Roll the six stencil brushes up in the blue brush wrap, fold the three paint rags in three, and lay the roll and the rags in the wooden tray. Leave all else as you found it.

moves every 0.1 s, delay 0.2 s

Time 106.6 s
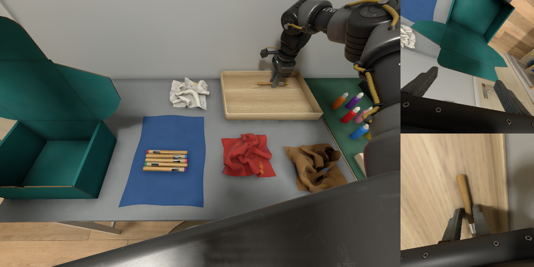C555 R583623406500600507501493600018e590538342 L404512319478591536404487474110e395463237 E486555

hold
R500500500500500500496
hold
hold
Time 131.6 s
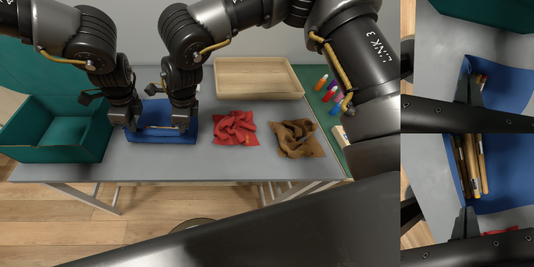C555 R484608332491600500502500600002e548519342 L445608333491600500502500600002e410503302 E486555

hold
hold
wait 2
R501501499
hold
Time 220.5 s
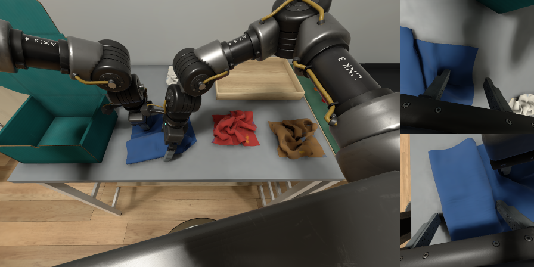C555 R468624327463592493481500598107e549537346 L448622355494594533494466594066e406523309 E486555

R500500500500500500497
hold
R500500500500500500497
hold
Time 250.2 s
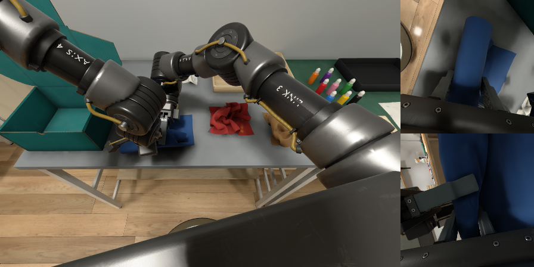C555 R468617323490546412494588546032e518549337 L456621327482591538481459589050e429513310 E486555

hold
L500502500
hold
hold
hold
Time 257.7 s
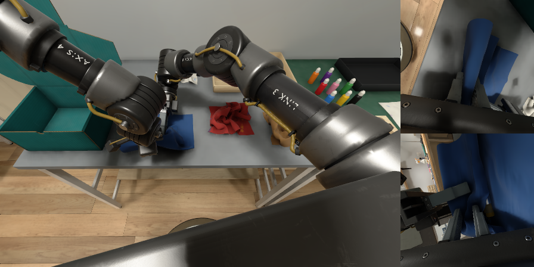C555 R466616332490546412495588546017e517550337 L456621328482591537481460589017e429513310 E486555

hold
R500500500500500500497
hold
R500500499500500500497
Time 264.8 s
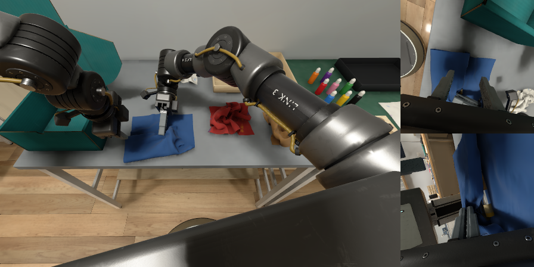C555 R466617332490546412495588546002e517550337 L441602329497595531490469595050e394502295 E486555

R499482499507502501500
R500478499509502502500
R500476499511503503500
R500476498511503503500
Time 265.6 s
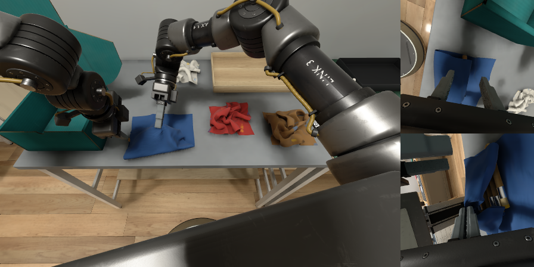C555 R466603330482565426493574566002e534529341 L441602329497595531490469595050e394502295 E486555

R501483490515502504500
R500484492513502504500
R500488494510501503500e514483498
R500491495507500502500e508486497
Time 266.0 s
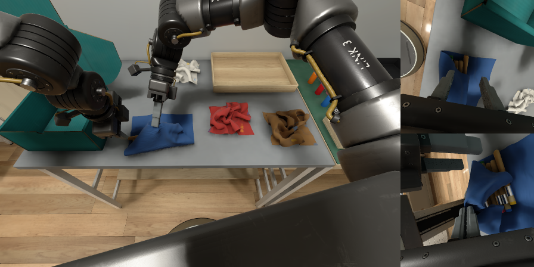C555 R466595326476578442492557581002e544521342 L441602329497595531490469595050e394502295 E486555

R500495497504500501500
hold
hold
hold
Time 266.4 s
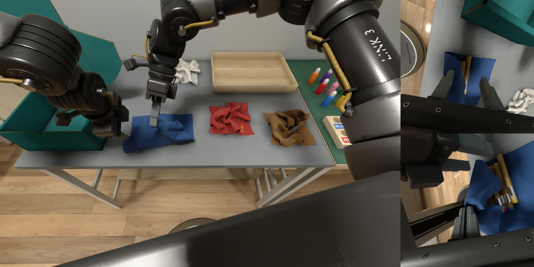C555 R466592324474582450491550586002e546517341 L441602329497595531490469595050e394502295 E486555

hold
hold
hold
hold
hold
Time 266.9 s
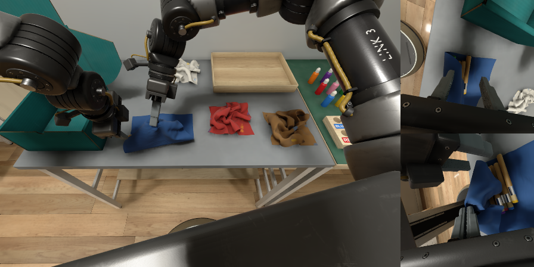C555 R466592324474582450491550586002e546517341 L441602329497595531490469595050e394502295 E486555

R501501495502500502500
R501502489503501504500
R502502483505502507500
R503502479507502508500
R503502477508502509500
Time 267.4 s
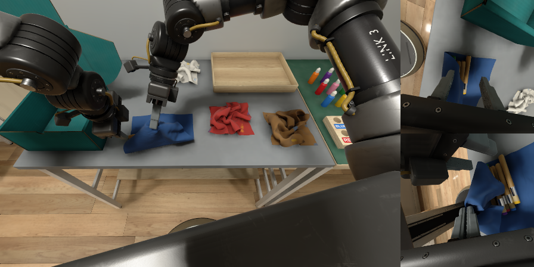C555 R466593321469583453490546588002e551518342 L441602329497595531490469595050e394502295 E486555

R502502476507502509500
R502504476507502509500
R502505477507502509500e511504502
R503507478506502509500e509505502
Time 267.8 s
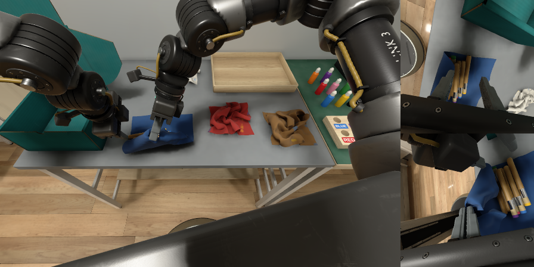C555 R467594311458583463488535593002e558520343 L441602329497595531490469595050e394502295 E486555

R504510478506501509500
R504512479505501509500
R503511480505501509500
R503510482504501507500
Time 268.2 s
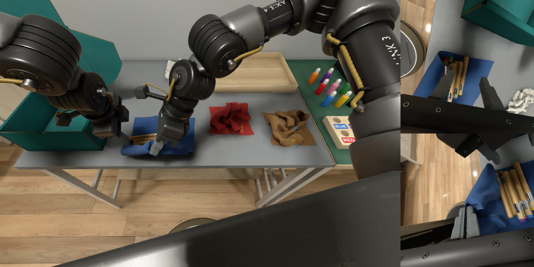C555 R468598303447580472486525596002e560524345 L441603329497595531490469595050e394502295 E486555

R502509484504500506500
R502507488503500505500
R501505491502500504500
hold
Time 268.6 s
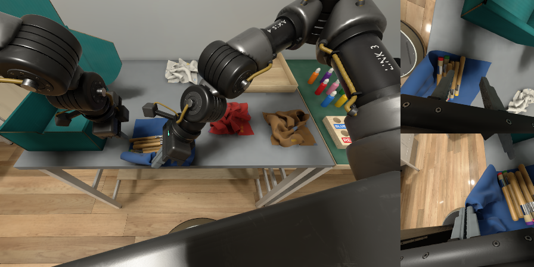C555 R469602296440576476485518597002e560530346 L441603329497595531490469595050e394502295 E486555

R501501498
hold
hold
hold
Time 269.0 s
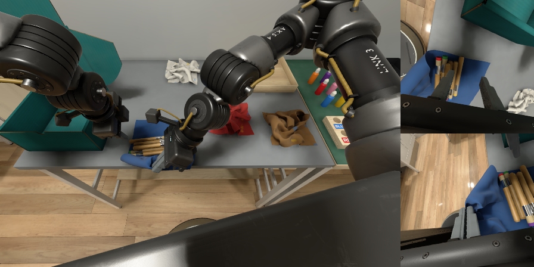C555 R469603295438575477485517597002e560531346 L441603329497595531490469595050e394502295 E486555

hold
hold
R500504497498500500500 L503501499498499500540
R500510493496500500500 L508502498496499499540
R501516489494501501500 L513504497493499499539
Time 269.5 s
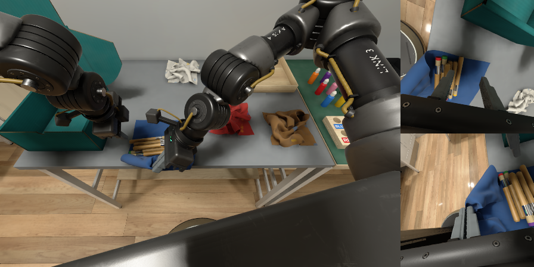C555 R469603295438575476485518597002e561532346 L441603329497595530490470595053e395502295 E486555

R502519487492501501500 L516505497491499499500
R502522486491501501500e503532502 L517507496490499499500
R501523487491500501500 L517508496490499498500
R501524489492500500500 L517509496490499498500
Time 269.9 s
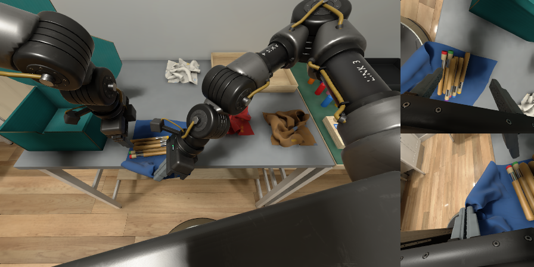C555 R470610290438572469485528595002e561543347 L447604327498598519488481597092e399503298 E486555

R501524492493500500500 L516508497491499499500e515505512
R501522494495501500500 L514508497492499499500
R501519495496501500500 L512507497493499499500
R500515496497500500500 L509506497495499499500
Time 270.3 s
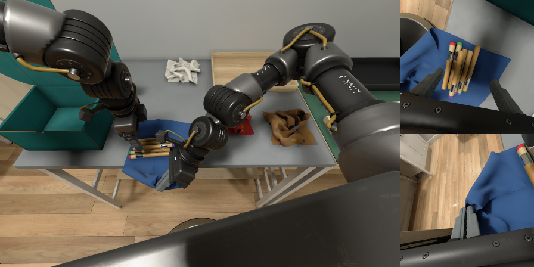C555 R470620286437568463486537592002e563556347 L453608326499600506487494599092e405506302 E486555

R500510497497500500500 L506504498496499500500
R500506499
L502501500
hold
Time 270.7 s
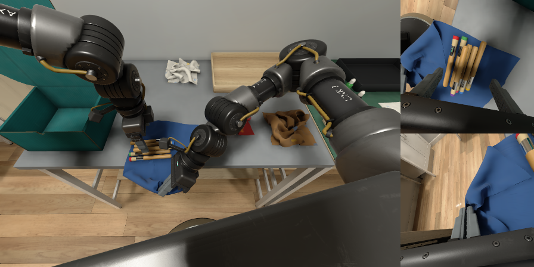C555 R470625285437567460486540590002e564562346 L456610325499600500485500599092e408508304 E486555

hold
hold
R500502500 L500506497500502500500
R500505501 L500512495500503500500
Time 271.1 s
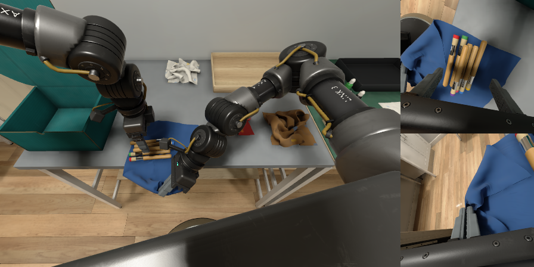C555 R470625285437567460486540590002e564562346 L456610325499600500485500599092e408509304 E486555

R500507502 L500518494500504500500
R500507502 L500519495500503500500
R500506502 L500519496500503500500
R500505502 L501516498
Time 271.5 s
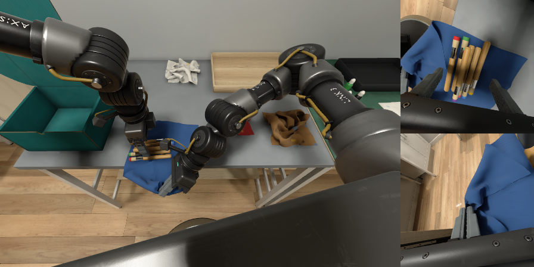C555 R470627286437567460486541590002e565564346 L456616323499600500490500599092e408513306 E486555

R500505501 L501514499
R500504501 L500512500
R500503501 L500510500
R500502501 L500507500e502504502
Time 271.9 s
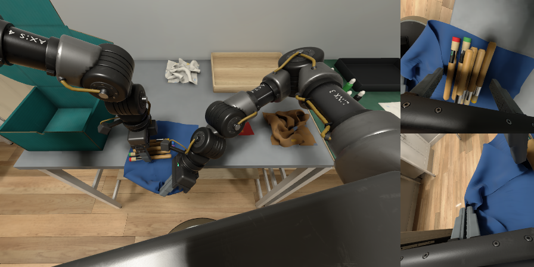C555 R470629287437567460486541590002e565566346 L456622323499600500491500600092e408518308 E486555

Le503501501
hold
hold
R500500500500500500534
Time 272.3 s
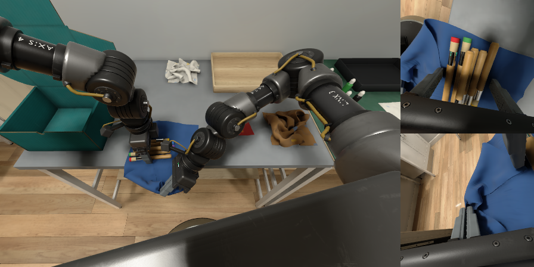C555 R470630287437567460486541590002e565566346 L456624323499600500491500600092e409519309 E486555

hold
L500500500
hold
hold
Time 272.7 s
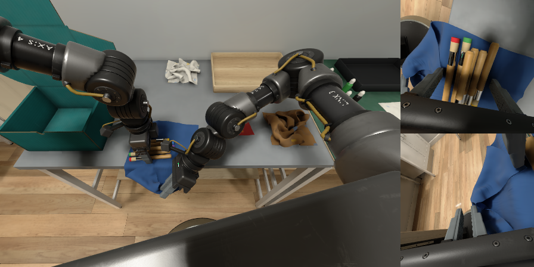C555 R470630287437567460486541590030e565566346 L456624323499600500491500600092e409519309 E486555

hold
hold
hold
R501499500
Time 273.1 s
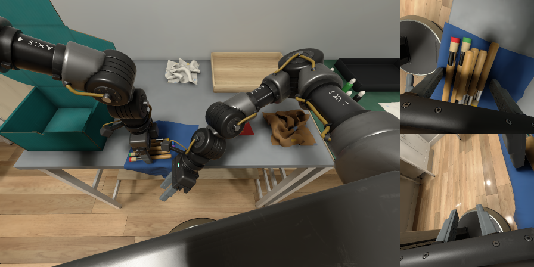C555 R470630287437567460486541590036e565566346 L456624323499600500491500600092e409519309 E486555

R504496502
R508491505
R514485509e516480502
R518480512e522474502
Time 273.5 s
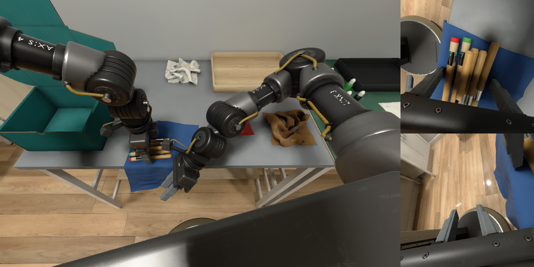C555 R472628288437567460486540590036e567564346 L456624323499600500491500600092e409519309 E486555

R521476518502500498500e525470501
R523474522503501497500e526465499
R522474526504501495500e523460498
R521475527505502495500
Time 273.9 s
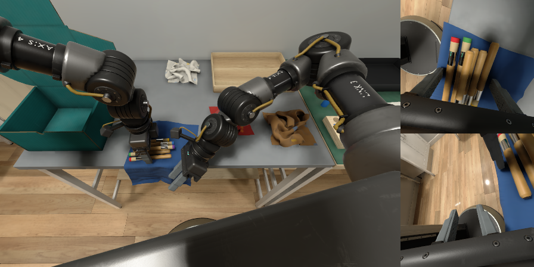C555 R480619294438569462487539591036e577552346 L456624323499600500491500600092e408519309 E486555

R520476528506502494500
R520476528506502494500
R518478525505502495500
R516480522504502496500
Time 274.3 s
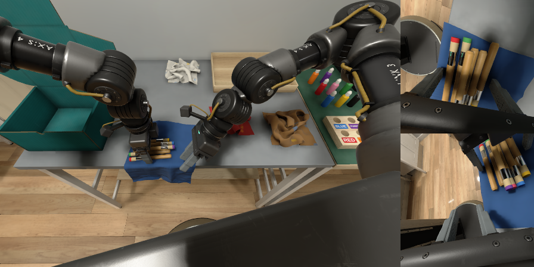C555 R488609306443576469493533594036e585537344 L456624323499600500491500600092e408519309 E486555

R514483519504502496500
R512486517504502496500
R509489513
R507492509502501498500
